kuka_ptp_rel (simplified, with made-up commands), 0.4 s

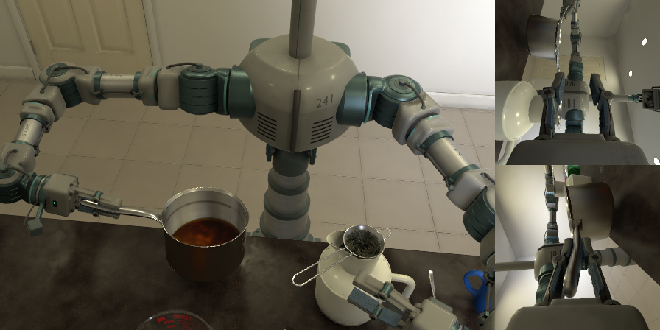R joints 110 96 -110 102 -14 82 -7, 357 -361 181, 2 98 -21, 10 -21 -97, 14. L joints 87 32 -76 53 -9 100 6, 539 116 253, -51 -86 1, 0 0 100, 40. Torso joints 338. Base. Camera 930 -23 905, -70 -8 -71, -11 99 0

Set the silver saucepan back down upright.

R: PTP_REL {A1 -3.13, A2 -0.79, A3 -2.31, A4 -0.74, A5 0.31, A6 -0.95, A7 -5.41}
R: GRIP(0.4)
